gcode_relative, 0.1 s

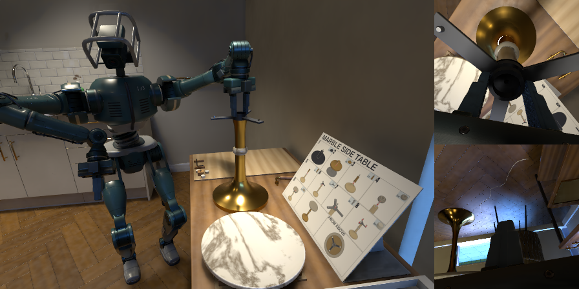R 444 -205 122, 55 -18 -82, 32 95 0, 0. L 560 304 363, 0 0 -100, -9 100 0, 44. Base. Camera 1263 -193 559, -82 46 -35, 50 86 -4

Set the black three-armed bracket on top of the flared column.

T2 G91 G1 X-0.8 Y-0.2 Z-1.3 A0.0 B0.0 C0.0 S55.8
